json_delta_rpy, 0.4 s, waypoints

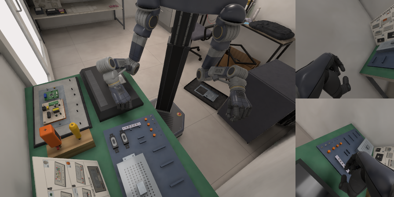R 463 -229 102, 0 -1 -100, 59 80 0, 5, tips 17 32 107, 18 62 108, 6 43 74, -10 40 66, -21 39 60. L 500 270 210, 57 0 -82, -82 -1 -57, 6, tips 17 -32 107, 18 -62 108, 6 -43 74, -10 -40 66, -21 -39 59. Base. Camera 934 -50 749, -65 -8 -75, -21 98 7

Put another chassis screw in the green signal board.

{"right": {"position": {"x": 7.6, "y": 161.2, "z": -32.3}, "rotation": {"roll": 0.1, "pitch": 0.1, "yaw": 25.8}, "grip": 0.05, "thumb": {"thumb_x": 0.0, "thumb_y": 0.5, "thumb_z": 0.0}, "index": {"index_x": -0.3, "index_y": -0.6, "index_z": -0.2}, "middle": {"middle_x": -0.1, "middle_y": 0.1, "middle_z": 0.0}, "ring": {"ring_x": 0.0, "ring_y": 0.1, "ring_z": -0.1}, "little": {"little_x": 0.3, "little_y": -0.1, "little_z": -0.3}}, "left": {"thumb": {"thumb_x": 0.0, "thumb_y": 0.1, "thumb_z": 0.0}, "index": {"index_x": -0.8, "index_y": -0.1, "index_z": -0.1}, "middle": {"middle_x": -0.1, "middle_y": -0.3, "middle_z": -0.3}, "ring": {"ring_x": 0.1, "ring_y": 0.0, "ring_z": -0.6}, "little": {"little_x": 0.3, "little_y": 0.0, "little_z": 0.0}}}
